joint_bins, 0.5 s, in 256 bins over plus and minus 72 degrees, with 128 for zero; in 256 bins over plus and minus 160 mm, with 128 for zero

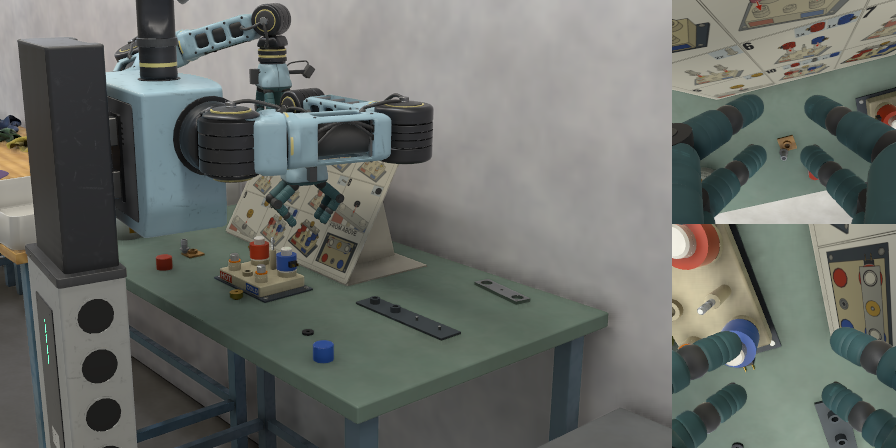R joints 90 15 -90 112 -90 90 -73, 335 32 891, 0 1 -100, 99 -17 0, 46, tips 19 -30 114, 19 33 118, -19 31 116, -19 -31 116. L joints 114 69 -90 114 -73 106 -52, 402 284 1033, 0 0 -100, -17 -99 0, 24, tips 19 20 131, 19 -20 131, -19 -19 131, -19 19 131. Torso joints 622. Base. Camera -462 -1439 1354, 49 83 -27, 86 -51 -1

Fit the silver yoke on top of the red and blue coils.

127 158 128 123 127 128 88 79 128 131 127 128 125 129 128 124 128 128 132 128 128 128 128 128 128 128 128 55 128 128 128 128 128 128 128 128 128 128 128 128 128 128 128 128
